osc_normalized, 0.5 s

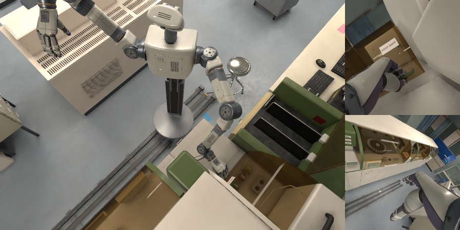R 351 -401 1723, 0 0 -100, 100 0 0, 96, tips 15 -12 123, 21 106 124, 4 106 125, -13 107 122, -28 104 102. L 673 427 1022, 51 45 -73, -44 -59 -67, 0, tips 16 -41 124, 22 -53 124, 4 -46 123, -12 -48 120, -25 -59 110. Base. Camera 886 158 2374, -40 -8 -91, -17 99 -1

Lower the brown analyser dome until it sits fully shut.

[0.000, 0.000, 0.000, 0.000, 0.000, 0.000, -1.00, 0.000, 0.000, 0.000, 0.000, 0.000, 0.000, 0.000, 0.000, 0.000, 0.000, 0.000, 0.000, 0.000, 0.000, 0.000, -0.035, -0.044, 0.034, 0.000, 0.000, 0.000, 0.05, -0.001, 0.139, 0.006, -0.004, -0.136, 0.013, 0.003, -0.211, 0.000, -0.003, -0.178, 0.005, -0.013, -0.146, -0.014, 0.000, 0.000, 0.000]
